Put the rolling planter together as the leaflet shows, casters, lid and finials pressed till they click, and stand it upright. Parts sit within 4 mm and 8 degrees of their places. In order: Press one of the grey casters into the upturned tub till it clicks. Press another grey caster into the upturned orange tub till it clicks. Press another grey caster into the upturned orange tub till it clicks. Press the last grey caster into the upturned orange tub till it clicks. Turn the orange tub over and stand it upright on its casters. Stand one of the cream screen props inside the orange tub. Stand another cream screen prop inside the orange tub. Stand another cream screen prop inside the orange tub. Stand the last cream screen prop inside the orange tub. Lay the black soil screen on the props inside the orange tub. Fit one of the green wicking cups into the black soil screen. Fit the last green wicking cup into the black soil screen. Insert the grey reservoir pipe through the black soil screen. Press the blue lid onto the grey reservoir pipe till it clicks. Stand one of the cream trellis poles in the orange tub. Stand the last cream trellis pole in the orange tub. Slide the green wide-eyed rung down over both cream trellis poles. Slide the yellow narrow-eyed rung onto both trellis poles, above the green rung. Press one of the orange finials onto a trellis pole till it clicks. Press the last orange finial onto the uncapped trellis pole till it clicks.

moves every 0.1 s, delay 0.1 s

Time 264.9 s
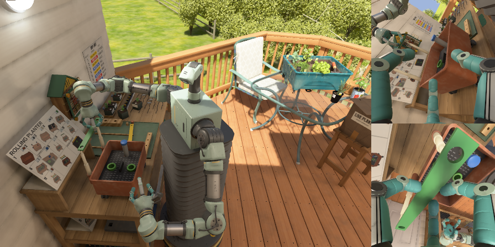C538 R374700493506599491600494494030t500472633i516511632m481512631e398664560 L447731421468500595582550527067t500542646i536479647m464479646e536735377

R497507497
R499507499498500499500
R500509500
R501512500
R501515501
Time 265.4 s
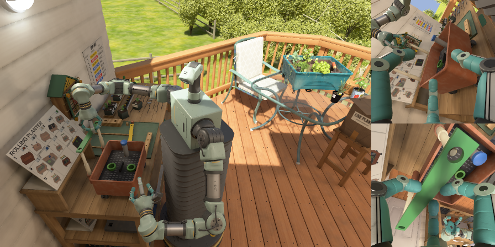C538 R372704492508599487599491494030t500472633i516511632m481512631e398669559 L448731421468500595582550527067t500542646i536479647m464479646e536735377

R501517501
R501517501
R501515501
hold
hold
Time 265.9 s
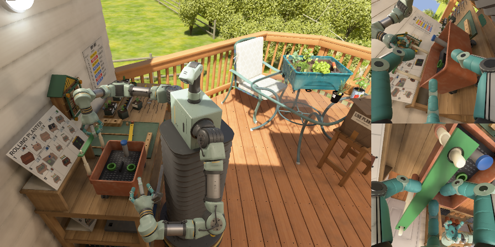C538 R372711492509599487599491494030t500472633i516511632m481512631e398673560 L447731421468500595582550527067t500542646i536479647m464479646e536735377

R501500501
hold
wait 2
R501503501
R501508501
R502515501
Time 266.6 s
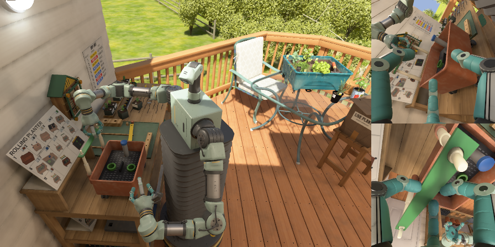C538 R372713492508599487599491494030t500472633i516511632m481512631e398675561 L447731421468500595582550527067t500542646i536479647m464479646e536735377

R502521501
R501525501
R501527501
R501525500
R501522500
